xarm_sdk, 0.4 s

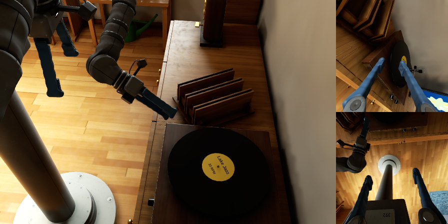R 327 -94 418, 0 0 -100, 9 -100 0, 124. L 550 47 146, 84 -20 -51, 35 -52 78, 45. Camera 618 -581 850, -7 67 -74, 99 11 0
right.set_servo_cartesian([326.8, -94.0, 418.5, -179.9, 0.1, 5.0])
right.set_gripper_position(850)
left.set_servo_cartesian([550.1, 47.1, 146.2, 123.2, -21.5, 63.2])
left.set_gripper_position(308)

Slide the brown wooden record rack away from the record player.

left.set_servo_cartesian([569.8, 101.9, 150.8, 140.6, -32.9, 55.0])
